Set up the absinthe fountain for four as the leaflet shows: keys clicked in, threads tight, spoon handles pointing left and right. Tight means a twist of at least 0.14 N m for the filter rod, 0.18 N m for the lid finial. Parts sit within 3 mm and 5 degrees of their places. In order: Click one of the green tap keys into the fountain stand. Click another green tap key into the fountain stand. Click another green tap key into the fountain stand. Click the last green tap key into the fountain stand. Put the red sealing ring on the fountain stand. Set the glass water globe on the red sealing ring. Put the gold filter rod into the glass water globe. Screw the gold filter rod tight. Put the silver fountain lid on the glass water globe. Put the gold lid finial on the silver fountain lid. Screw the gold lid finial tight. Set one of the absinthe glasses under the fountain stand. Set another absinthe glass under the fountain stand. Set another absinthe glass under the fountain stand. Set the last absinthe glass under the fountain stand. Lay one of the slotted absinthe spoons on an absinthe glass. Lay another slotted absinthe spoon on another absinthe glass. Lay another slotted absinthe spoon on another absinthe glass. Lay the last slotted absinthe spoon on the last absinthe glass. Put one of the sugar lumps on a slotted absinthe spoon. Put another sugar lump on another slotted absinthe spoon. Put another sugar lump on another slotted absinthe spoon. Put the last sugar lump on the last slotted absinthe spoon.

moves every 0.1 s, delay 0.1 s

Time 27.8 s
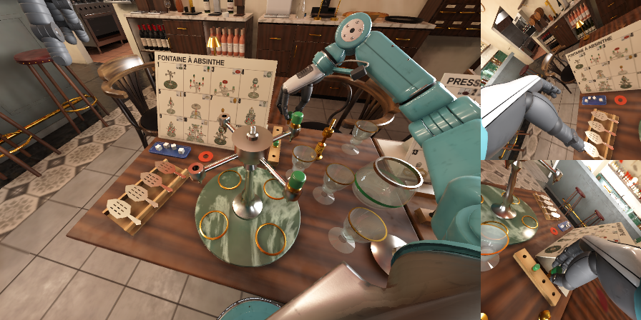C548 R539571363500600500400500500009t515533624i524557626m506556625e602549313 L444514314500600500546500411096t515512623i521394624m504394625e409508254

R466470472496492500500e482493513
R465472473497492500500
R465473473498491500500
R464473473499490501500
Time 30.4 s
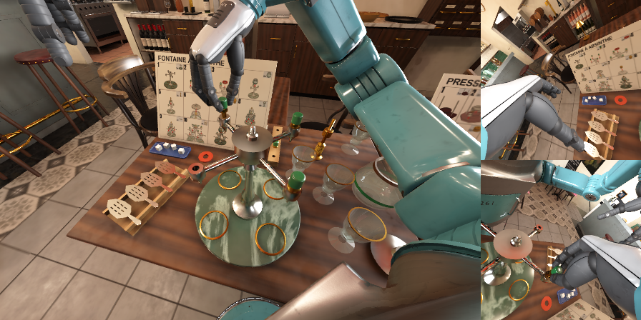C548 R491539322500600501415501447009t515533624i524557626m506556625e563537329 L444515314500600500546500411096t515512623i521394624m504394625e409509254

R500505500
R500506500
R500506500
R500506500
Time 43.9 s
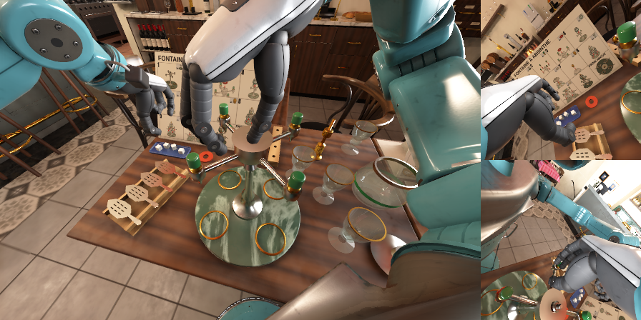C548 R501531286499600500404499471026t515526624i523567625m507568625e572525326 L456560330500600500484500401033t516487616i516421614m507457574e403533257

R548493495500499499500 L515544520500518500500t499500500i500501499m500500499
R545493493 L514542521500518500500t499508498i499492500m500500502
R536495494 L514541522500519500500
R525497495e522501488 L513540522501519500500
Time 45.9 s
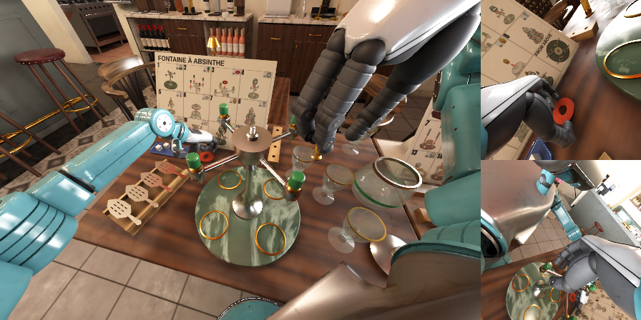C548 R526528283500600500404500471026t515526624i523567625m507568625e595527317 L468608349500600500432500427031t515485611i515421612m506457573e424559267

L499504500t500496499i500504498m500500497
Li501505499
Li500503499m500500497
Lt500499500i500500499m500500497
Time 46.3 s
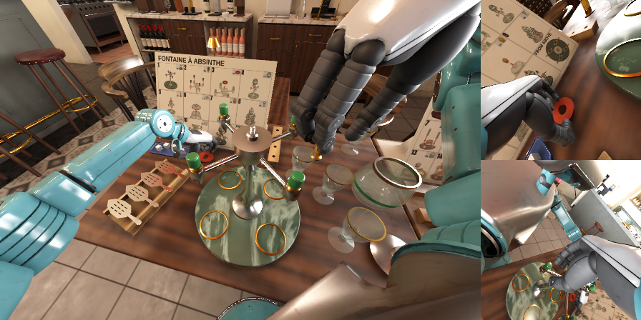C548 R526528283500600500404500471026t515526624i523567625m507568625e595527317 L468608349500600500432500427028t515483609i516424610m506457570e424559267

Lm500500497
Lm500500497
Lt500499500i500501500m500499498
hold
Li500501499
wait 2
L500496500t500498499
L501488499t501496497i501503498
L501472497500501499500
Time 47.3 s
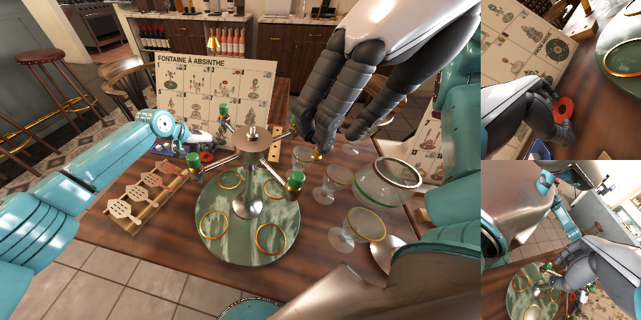C548 R526528283500600500404500471026t515526624i523567625m507568625e595527317 L468608349500600500432500427028t515483609i516424609m506456566e424559267

L501460493499502499500t501496498i501505498
L502454488498503498500t501500500i500502501m500501508
L503469490t500498500i500504501
Lt500498500i500504501
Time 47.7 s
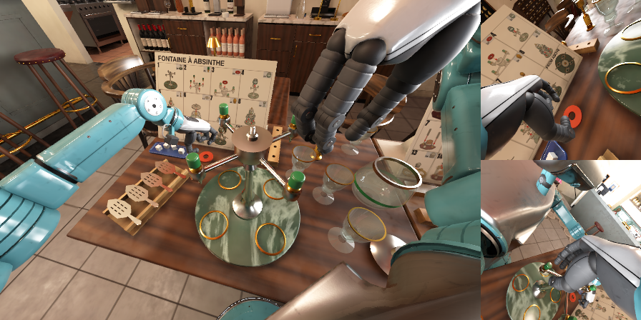C548 R526528283500600500404500471026t515526624i523567625m507568625e595527317 L469593346501600499430500429022t517479606i517428607m506456568e421553267

Lt500496500i500505500
L500500500t501496500i501505500m500500501
Li501505500
Lt501497500i501505500
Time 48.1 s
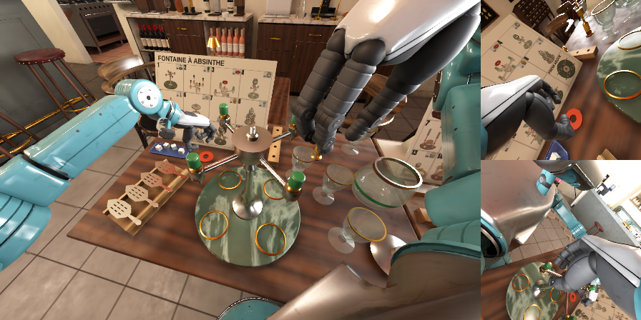C548 R526528283500600500404500471026t515526624i523567625m507568625e595527317 L469590345502600498429500429015t517475606i517433608m506457574e420552267

Lt500497500i500505500
Lt500497500i500505500
Lt500497500i500505500
Lt500496500i500505500
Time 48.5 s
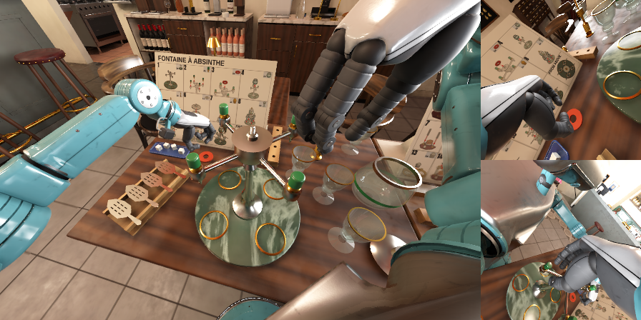C548 R526528283500600500404500471026t515526624i523567625m507568625e595527317 L469590345502600498429500429008t517471606i518439608m506457574e420552267

Lt500496500i500505500
Lt500496500i500505500
Lt501496500i501505500
Lt500496500
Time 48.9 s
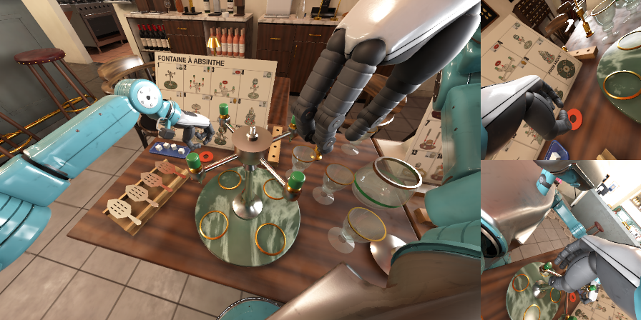C548 R526528283500600500404500471026t515526624i523567625m507568625e595527317 L469590345502600498429500429002t517467607i519444608m506457574e420552267

Lt500496500
L500503501t500502500i499492500
L499513505501499501500t500509501i498486500
L498523509501498501500t499514500i497482499
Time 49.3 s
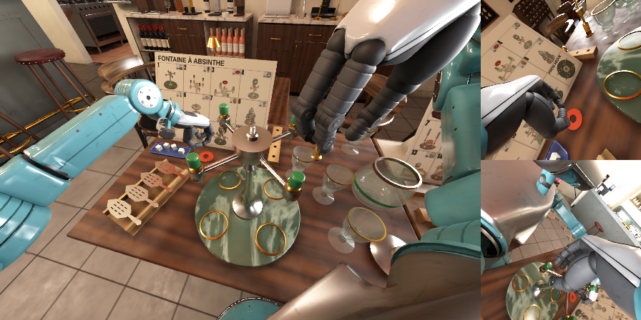C548 R526528283500600500404500471026t515526624i523567625m507568625e595527317 L469590345502600498429500429000t518463607i519447608m506457574e420552267

L498525510501497501500t499516500i498482499
L499521508501498501500t498516504i498483505
L499512503501499501500t498512505i498488506
hold
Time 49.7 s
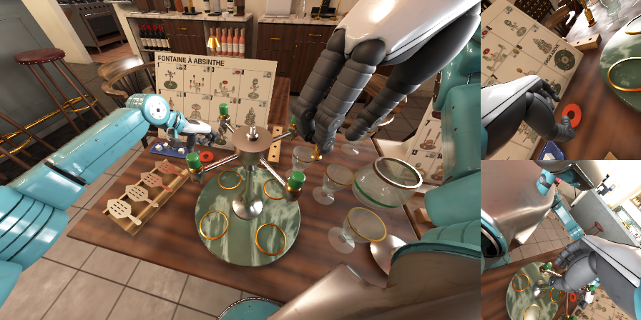C548 R526528283500600500404500471026t515526624i523567625m507568625e595527317 L469600349501600500432500427026t516481608i516424609m506457574e423556267

hold
Lt499502501
Lt500501501
hold
L500502501
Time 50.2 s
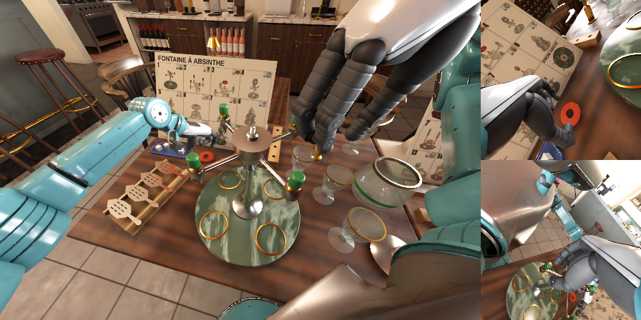C548 R526528283500600500404500471026t515526624i523567625m507568625e595527317 L468601349500600500432500427037t515489613i515418614m506457574e423557267

L500510501
L500516501
L500516500e501504499
L501511500t501496495i501504495e500501500
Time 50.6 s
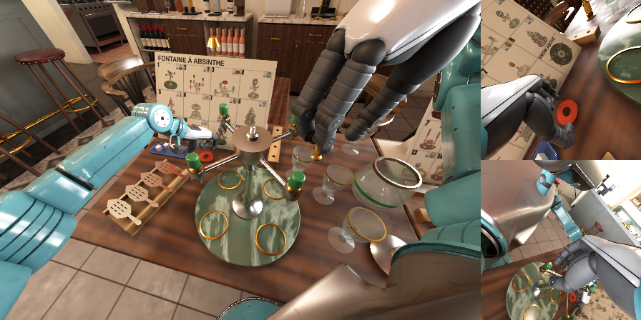C548 R526528283500600500404500471026t515526624i523567625m507568625e595527317 L468605349500600500432500427037t515489613i515418614m506457574e424558267

L500507500t500497499i500503500m500500499
L500505500t500500499i500500499m500499500
L500504500t500500501i500500499
L500504500t500497500i501503498m500500499
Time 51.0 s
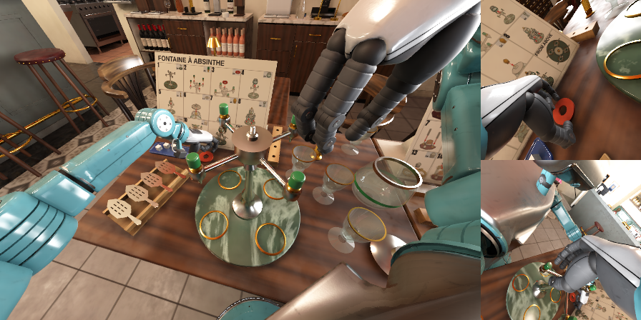C548 R526528283500600500404500471026t515526624i523567625m507568625e595527317 L469608349500600500432500427033t515486611i515420612m506456574e424559267

L499504500t500495499i501506498m500500497
Lt500494499
Lt500497499i500501499m500500497
Lt500499500m500500497
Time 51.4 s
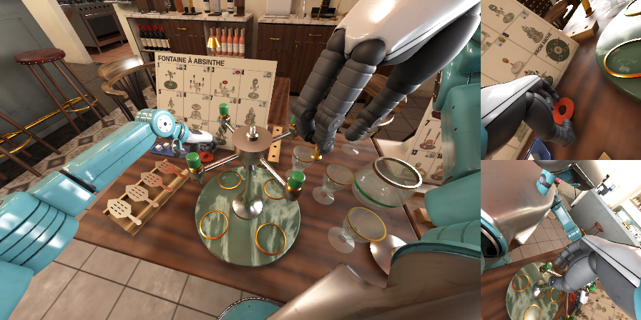C548 R526528283500600500404500471026t515526624i523567625m507568625e595527317 L468608349500600500432500427028t515484609i516425609m506456571e424559267

Lt501495497i501503497m500500497
Lm500500497
Lm500500497
hold
Lt500496499i500503500
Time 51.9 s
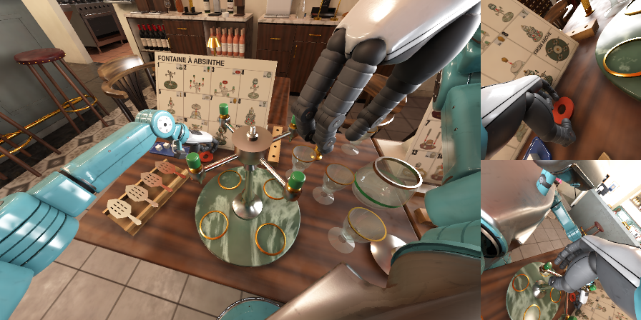C548 R526528283500600500404500471026t515526624i523567625m507568625e595527317 L468609349500600500432500427028t516483607i517425607m506456567e424559267

hold
hold
L501495500
L501487500
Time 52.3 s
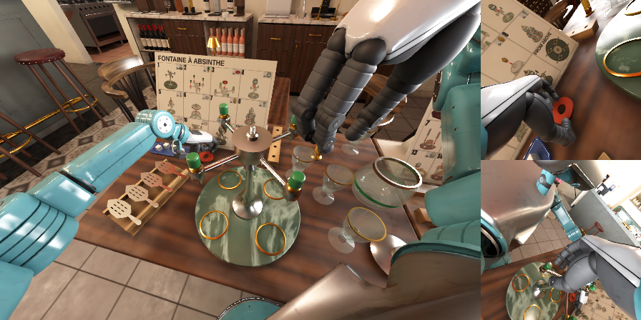C548 R526528283500600500404500471026t515526624i523567625m507568625e595527317 L468608349500600500432500427028t516483607i516424607m506456566e424559267

L501472497499501500500i501505499
L501460493499502499500t501495499
L503452487498503498500i501506498m500499499
L504450482497504498500e486476498
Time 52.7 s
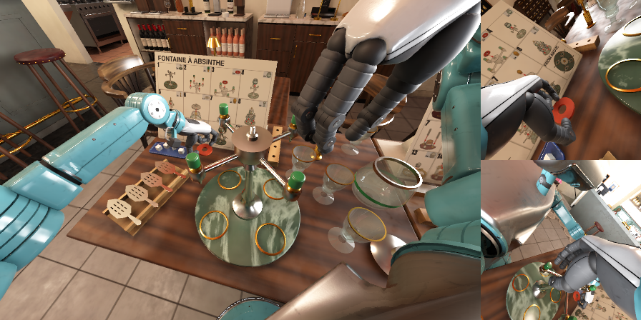C548 R526528283500600500404500471026t515526624i523567625m507568625e595527317 L469595347501600499430500428027t516482607i517425608m506456566e422555267

L505449479497505498500m500499498e487475498
L505449477497505498500e489477497
L505449477498505498500e491477497
L505449478499505498500e493476497
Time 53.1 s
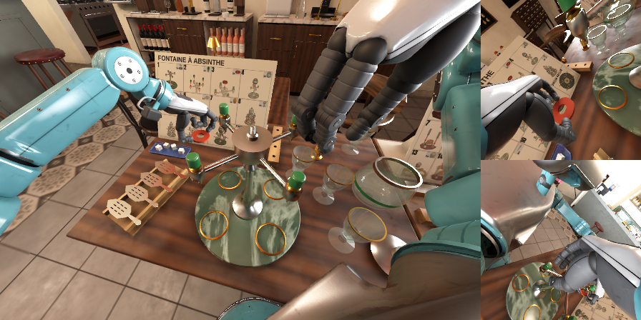C548 R526528283500600500404500471026t515526624i523567625m507568625e595527317 L471573338504600496426500433028t517482607i517425608m506455564e417545266

L505449479500504499500
L506448480501504501500
L510449479502505502500
L516452477503506502500
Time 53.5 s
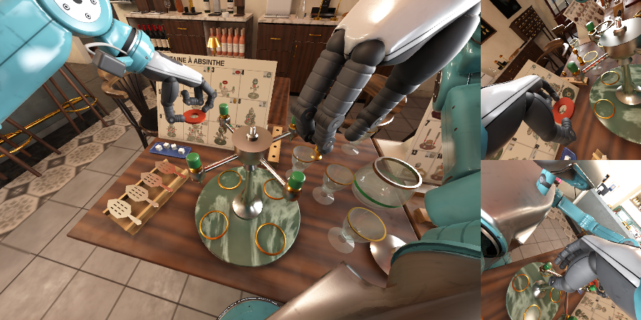C548 R526528283500600500404500471026t515526624i523567625m507568625e595528317 L474551329503600497422501438028t517482607i517425608m506455564e414534265

L523460474503508502500
L531468470502511502500e511478501
L537477467501512501500e514483503
L540485465500513501500e514489503
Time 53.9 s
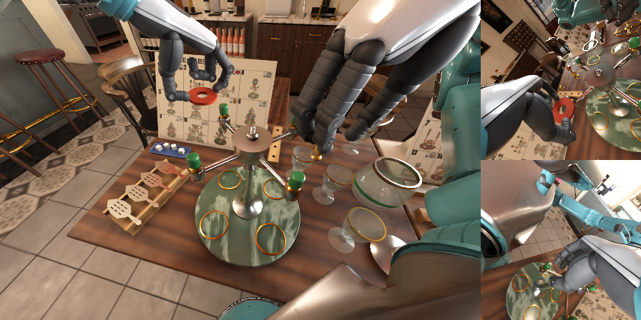C548 R526528283500600500404500471026t515526624i523567625m507568625e595527317 L485535317500600501414501449028t517482607i517425608m506455564e417524265

L541494465499514500500e516493505
L540502468499513500500e514491503
L530510476499510500500e507491500
L517514486499507500500e500494498
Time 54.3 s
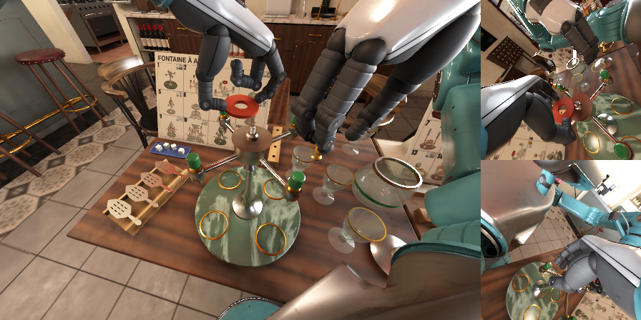C548 R526528283500600500404500471026t515526624i523567625m507568625e595527317 L502533303499600501406500466028t517482607i517425608m506455564e424520266

L507511495e499498499
L502504499
L500500499500500499500
Lt499495499m500500499
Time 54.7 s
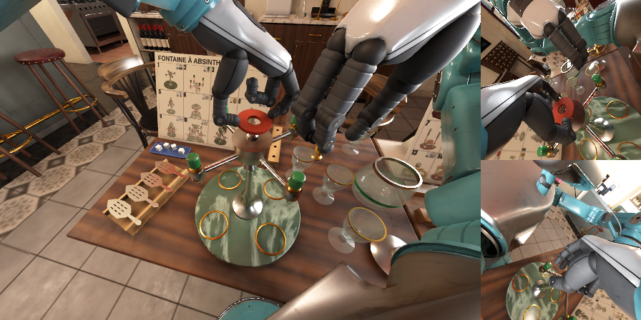C548 R526528283500600500404500471026t515526624i523567625m507568625e595527317 L505537301499600500405499470028t517482607i517425608m506455564e424518266

hold
L500501501
L500506501
L499511502
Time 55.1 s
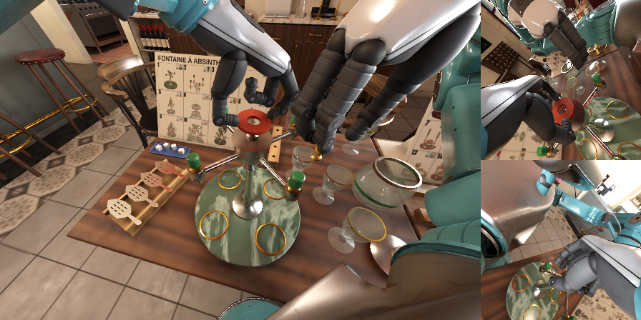C548 R526528283500600500404500471026t515526624i523567625m507568625e595527317 L505537301500600500405500470028t516482607i517425608m506455563e423518266

L499513502
L499514501
L500512500
L500508500
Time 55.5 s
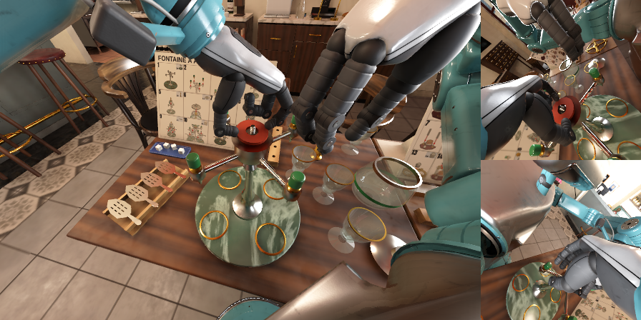C548 R526528283500600500404500471026t515526624i523567625m507568625e595527317 L504543301500600500405500470028t516482607i517425608m506455563e422521266

L500504500
hold
L500501500
hold
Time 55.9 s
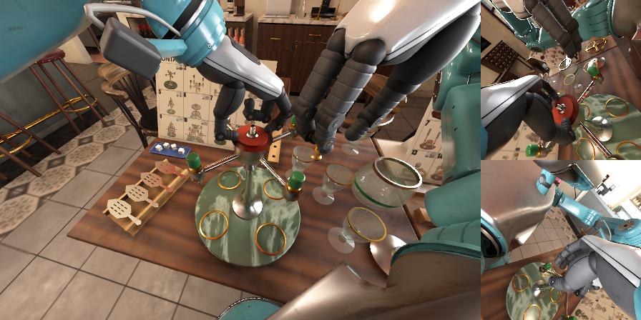C548 R526528283500600500404500471026t515526624i523567625m507568625e595527317 L504544301500600500405500470028t516482607i517425608m506455563e422523266

hold
Rt500493502i501510501m500504501
Rt498473501i500529499m500519501
Rt499456494i499547491m499538496
Rt500450484i497549482m498551486
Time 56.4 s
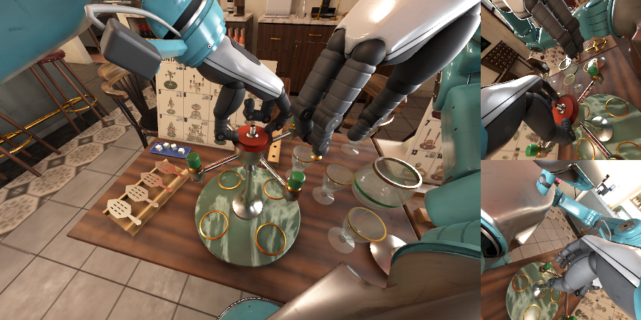C548 R526528283500600500404500471034t515522626i524573626m507570626e595527317 L505544301500600500405500470028t516482607i517425607m506455563e422523266

Rt501463482m498543483
Rt500479486i498517489
Rt501492493m499510493
Rt501497496
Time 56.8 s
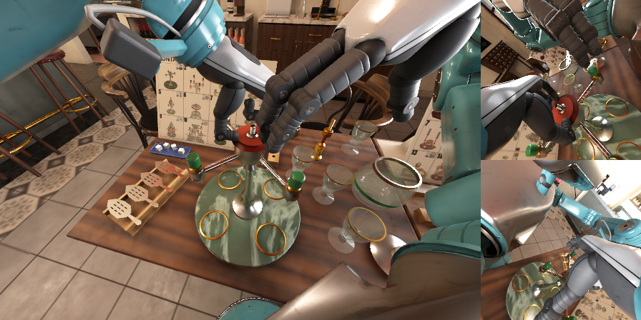C548 R526528283500600500404500471096t515466610i521627609m505627611e595527317 L505544301500600500405500470028t516482607i517425607m506455563e422523266

Lt500496499i501505499
L500500500t500499500i500502500
L500499500t500501500i500499500
L500498500
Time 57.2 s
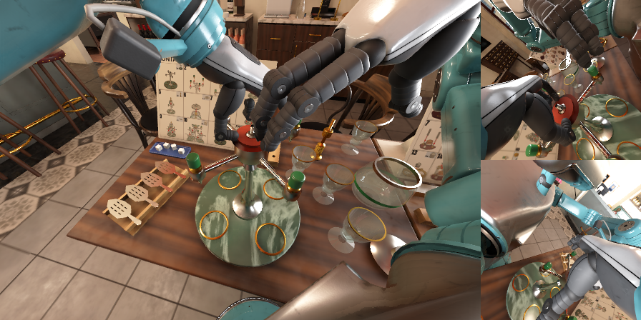C548 R526528283500600500404500471096t516463606i521630607m504630608e595527317 L504544301500600500405500470028t516482607i517425608m506455563e422523266

L499495500t499502501i500497500
L497486501t499505504i499495504m500501504
L493478502498500500500t500504503m500502507
L477481505495500499500t500502502m500502508
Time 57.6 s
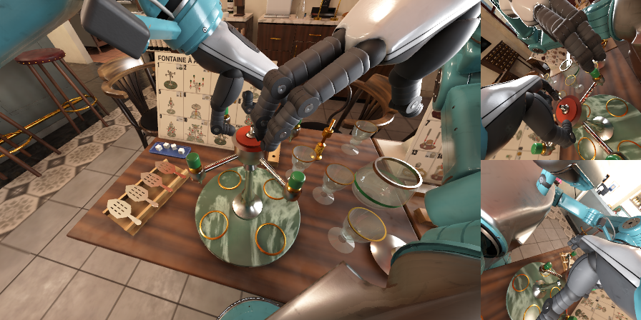C548 R526528283500600500404500471096t516463606i521630607m504630608e595527317 L504540302500600500405500470033t515486610i516420610m506456565e422521266

L460490507493499498500m500500506
L450502505493499497500m500500504e470512489
L449511500494499498500e466516486
L451517493494500499500m500500502e466519484
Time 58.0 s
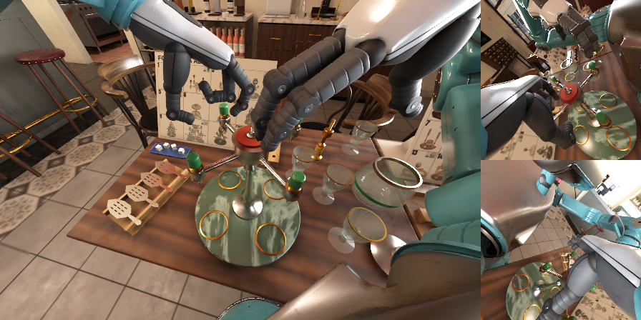C548 R526528283500600500404500471096t516463606i521630607m504630608e595527317 L487538303503599491405500469034t515487611i516419611m506457573e415522263

L454520487493500499500e467521482
L457522483492501498500e468523479
L459524479491502498500e471524478
L461525476489503497500e474524478
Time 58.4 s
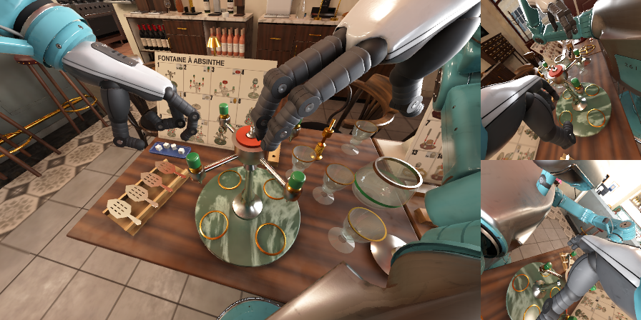C548 R526528283500600500404500471096t516463606i521630607m504630608e595527317 L467546296506598481405500470034t515487611i516419611m506457574e401531255

L463526475487503497500e477524478
L465526474486504497500e481523478
L468524474487505497500e484520479
L475519478489504498500
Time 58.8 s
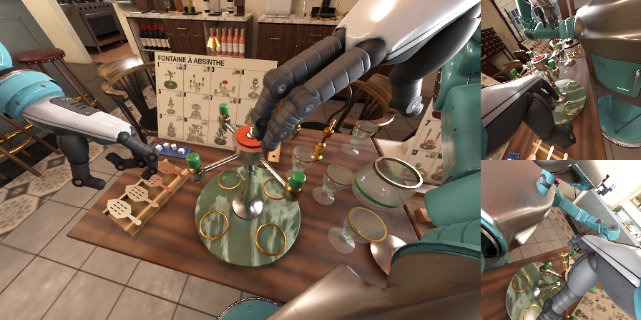C548 R526528283500600500404500471096t516463606i521630607m504630608e595528317 L452557285510592463403500475034t515487611i516419611m506457574e391542245

L483514485491503498500
L492507492495502499500
hold
hold
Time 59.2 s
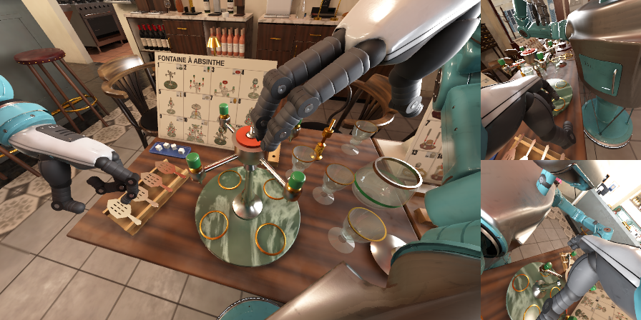C548 R526528283500600500404500471096t516463606i521630607m504630608e595527317 L446562278511588453402500479034t515487611i516419611m506457574e387547240

hold
hold
R500496499e497498501 L500496500e503501501
R501490498e494494502 L501489499e507501502
R501483498e493489501 L501483499e511496501
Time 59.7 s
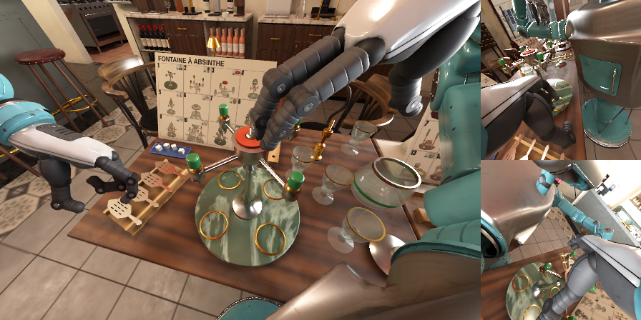C548 R526528283500600500404500471096t516463606i521630607m504630608e595528317 L446562279510588453402500479034t515487611i516419611m506457574e387548240

R501477499501500500500e493484499 L501477499501500501500e512489501
R501473499e492480498 L500472499e513485501
R500474499e494480497 L500474500e512483501
R499477500e498481496 L500478500e510482499
